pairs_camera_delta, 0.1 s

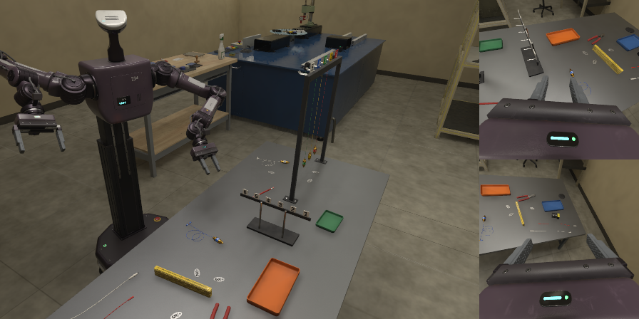R -645 -37 1086, 41 87 -28, -66 7 -75, 110. L -116 46 1442, 43 84 -32, -83 24 -50, 43. Base. Camera 979, 3 -87 -48

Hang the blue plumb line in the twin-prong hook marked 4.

R: position x=+0 y=+1 z=+0 rotation rx=+0.1 ry=+0.0 rz=+0.0 | L: position x=-39 y=+30 z=-1 rotation rx=+0.3 ry=-5.2 rz=-2.9 | base forward=+0 left=+0 turn_left=+0.0
